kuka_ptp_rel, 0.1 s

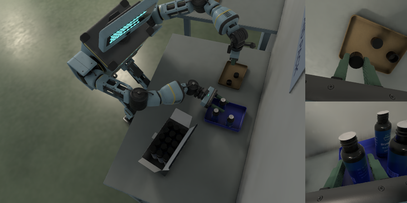R joints 118 -6 -105 59 10 -54 -82, 750 111 854, 95 18 -26, 19 -98 0, 50. L joints 147 42 -122 68 -68 82 42, 629 383 882, 0 0 -100, 39 -92 0, 29. Torso joints 299. Base. Camera 1026 -524 2136, -42 28 -86, 74 66 -14

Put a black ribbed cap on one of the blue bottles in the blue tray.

R: PTP_REL {A1 0.04, A2 0.25, A3 0.03, A4 0.32, A5 0.03, A6 -0.02, A7 -0.01}
R: GRIP(33.1)
L: GRIP(25.8)
